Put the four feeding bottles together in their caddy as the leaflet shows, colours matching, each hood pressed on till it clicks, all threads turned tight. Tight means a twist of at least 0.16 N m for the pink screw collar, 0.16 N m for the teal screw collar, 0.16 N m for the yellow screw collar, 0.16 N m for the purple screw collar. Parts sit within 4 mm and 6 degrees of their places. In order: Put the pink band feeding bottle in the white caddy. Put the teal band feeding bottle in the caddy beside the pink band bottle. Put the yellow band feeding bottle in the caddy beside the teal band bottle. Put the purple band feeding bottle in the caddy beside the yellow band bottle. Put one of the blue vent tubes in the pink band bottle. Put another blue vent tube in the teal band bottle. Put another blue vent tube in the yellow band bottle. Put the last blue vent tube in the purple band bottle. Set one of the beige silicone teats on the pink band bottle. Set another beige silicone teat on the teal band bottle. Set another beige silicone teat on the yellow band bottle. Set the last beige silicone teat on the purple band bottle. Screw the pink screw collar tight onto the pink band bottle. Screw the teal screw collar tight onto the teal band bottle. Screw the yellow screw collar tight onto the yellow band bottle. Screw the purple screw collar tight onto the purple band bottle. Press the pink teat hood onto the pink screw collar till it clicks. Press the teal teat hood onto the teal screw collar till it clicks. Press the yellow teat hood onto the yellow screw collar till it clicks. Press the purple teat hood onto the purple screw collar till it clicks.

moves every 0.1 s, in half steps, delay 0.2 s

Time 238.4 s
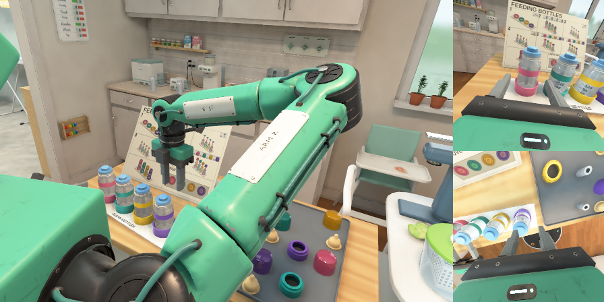C525 R473602410500600499584500445043e549525361 L399627437555509583584500445076e282609363

R606532494502500498500e559538448
R606530496e555538446
R606532496e549540447
R607534498
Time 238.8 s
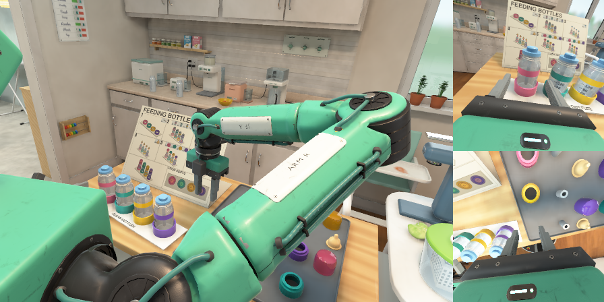C525 R497609409500600500584500445043e563532349 L400627438555509583584500445076e282609363

R605532498e547558447
R604532496
R606532496
R596532497
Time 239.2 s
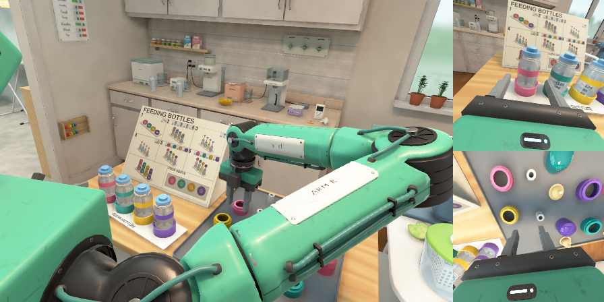C525 R520617409500600500584500445043e574543336 L400627438555509583584500445076e282609363

R580532497
R558532498
R534526497e509526489
R516516498e505520495
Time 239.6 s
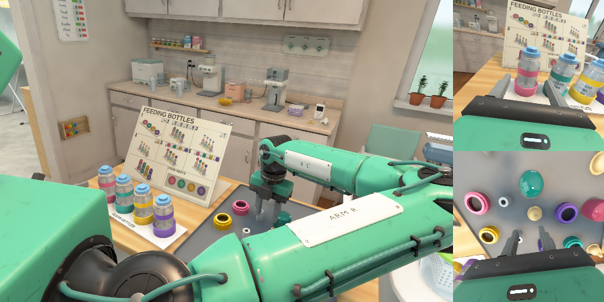C525 R540624408500600499584500445043e580552326 L400627438555509583584501445076e282609363

Re502510500
hold
R498498498
hold
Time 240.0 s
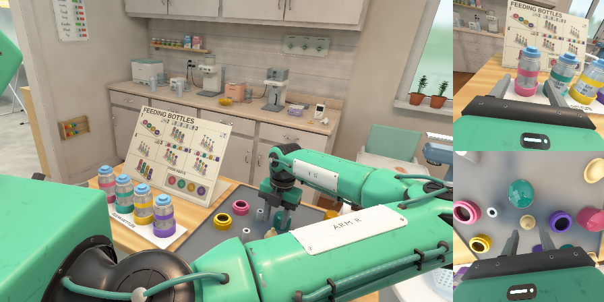C525 R546629408500600499584500445043e582556324 L400627438555509583584501445076e282609363

hold
hold
hold
R496498499
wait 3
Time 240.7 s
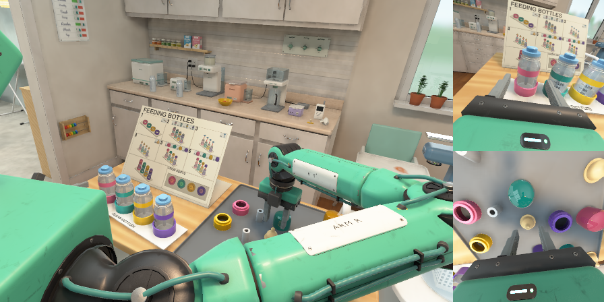C525 R545629408500600500584500445043e581556325 L400627438555509583584501445076e282609363

R500512500
R500528500
R498544500
R498552498
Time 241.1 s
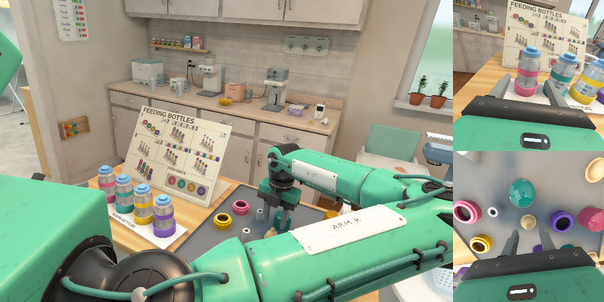C525 R545630408500600500584500445043e581556325 L400627438555509583584501445076e282609363

R500544498
R500526498
R498510498
R497502496
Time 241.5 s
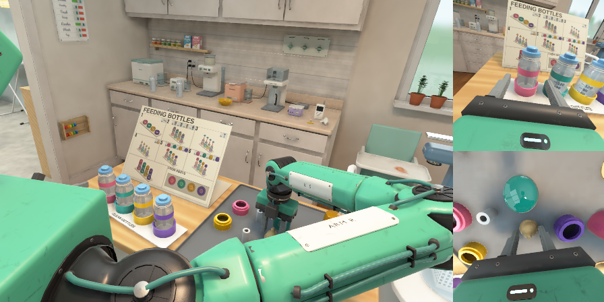C525 R545640408500600499584499445043e581559327 L400627438555509583584500445076e282609363

hold
hold
hold
R500498500500500502497
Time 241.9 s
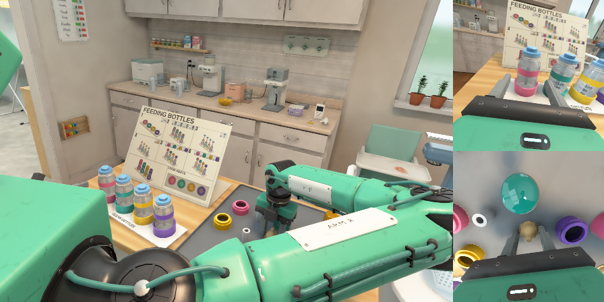C525 R545641408500600500584499445043e581560327 L400627438555509583584500445076e282609363

hold
R500498498500500500497
hold
R498498498502500500497
hold
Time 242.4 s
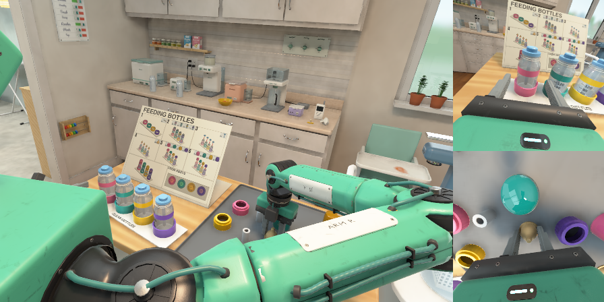C525 R545642408500600499584500445037e581560327 L400627438555509583584501445076e282609363

R500498498500500500497
hold
R498490498
R496474499500500500497e497486505
